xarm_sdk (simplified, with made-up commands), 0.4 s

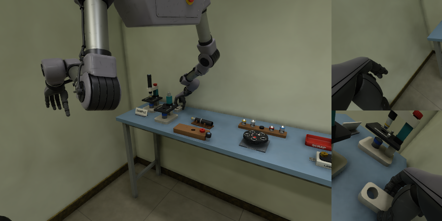R 360 -496 19, 0 0 -100, 100 8 0, 34, tips 14 23 124, 23 72 125, 5 72 125, -11 40 60, -27 38 55. L 331 301 256, 0 -1 -100, -99 14 -1, 96, tips 15 12 123, 26 -105 124, 5 -106 125, -16 -106 122, -40 -102 103. Base. Camera -570 548 561, 67 -64 -37, -70 -71 -4
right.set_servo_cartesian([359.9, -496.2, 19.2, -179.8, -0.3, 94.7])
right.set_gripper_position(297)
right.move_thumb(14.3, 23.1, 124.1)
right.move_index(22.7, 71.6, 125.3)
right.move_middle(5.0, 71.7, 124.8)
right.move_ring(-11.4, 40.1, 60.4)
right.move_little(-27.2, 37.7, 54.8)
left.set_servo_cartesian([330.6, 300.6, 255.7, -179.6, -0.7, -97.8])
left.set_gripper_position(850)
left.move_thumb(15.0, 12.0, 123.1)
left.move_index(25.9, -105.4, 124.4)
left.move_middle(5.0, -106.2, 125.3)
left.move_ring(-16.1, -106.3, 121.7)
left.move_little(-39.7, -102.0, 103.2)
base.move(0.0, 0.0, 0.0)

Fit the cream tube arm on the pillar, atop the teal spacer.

right.set_servo_cartesian([359.8, -496.2, 24.2, -179.7, -0.3, 94.7])
right.set_gripper_position(164)
right.move_thumb(19.2, 58.1, 111.1)
right.move_index(20.7, 52.5, 119.3)
right.move_middle(5.0, 53.6, 117.8)
right.move_ring(-11.5, 41.4, 56.3)
right.move_little(-27.2, 38.9, 51.6)
left.set_servo_cartesian([330.5, 300.6, 255.7, -179.6, -0.7, -97.8])
base.move(0.0, 0.2, 0.0)
